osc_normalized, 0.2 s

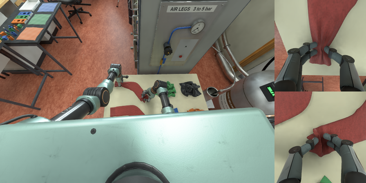R 398 -89 800, -4 43 -90, 96 25 8, 17, tips 0 -14 146, 12 16 146, -12 26 146. L 566 124 798, 2 0 -100, -99 11 -2, 18, tips 0 19 145, 12 -16 147, -12 -16 147. Base. Head -4 66. Camera 112 -4 1601, 41 -3 -91, -7 -100 0

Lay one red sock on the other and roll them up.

[0.000, 0.000, 0.000, 0.000, 0.000, 0.000, 0.82, 0.000, 0.018, 0.000, 0.000, -0.014, 0.000, 0.000, 0.000, 0.000, 0.000, 0.000, 0.000, 0.000, 0.000, 0.000, 0.85, 0.000, -0.013, 0.000, 0.000, 0.017, 0.000, 0.000, 0.017, 0.000, 0.000, 0.000, 0.000, 0.000, 0.000]
